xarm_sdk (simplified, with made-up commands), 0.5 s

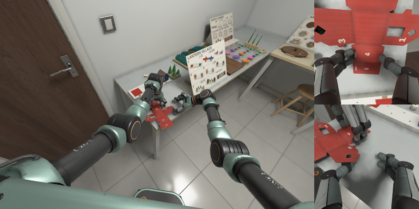R 666 -37 21, 22 72 -66, 97 -19 12, 50, tips 0 -34 145, 12 33 147, -12 33 146. L 637 78 13, 0 -1 -100, -51 86 -1, 56, tips 0 37 142, 12 -36 143, -12 -36 143. Base. Camera 131 9 657, 64 8 -77, 13 -99 0
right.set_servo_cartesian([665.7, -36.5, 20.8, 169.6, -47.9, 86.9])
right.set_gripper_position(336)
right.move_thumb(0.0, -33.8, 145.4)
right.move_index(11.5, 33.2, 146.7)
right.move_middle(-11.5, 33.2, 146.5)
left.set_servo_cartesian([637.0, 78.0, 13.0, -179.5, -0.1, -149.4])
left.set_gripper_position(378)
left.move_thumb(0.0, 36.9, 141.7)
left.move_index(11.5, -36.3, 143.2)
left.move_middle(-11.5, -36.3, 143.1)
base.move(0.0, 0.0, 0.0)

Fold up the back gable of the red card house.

right.set_servo_cartesian([650.6, -9.7, 42.8, 185.3, -63.8, 65.8])
right.set_gripper_position(338)
right.move_thumb(0.0, -34.0, 144.9)
right.move_index(11.5, 32.4, 146.6)
right.move_middle(-11.5, 32.5, 146.5)
left.set_servo_cartesian([637.2, 78.5, 9.9, -179.7, -0.1, -149.4])
left.set_gripper_position(274)
left.move_thumb(0.0, 29.2, 140.1)
left.move_index(11.5, -30.8, 142.4)
left.move_middle(-11.5, -30.9, 142.3)
base.move(0.0, 0.1, 0.0)
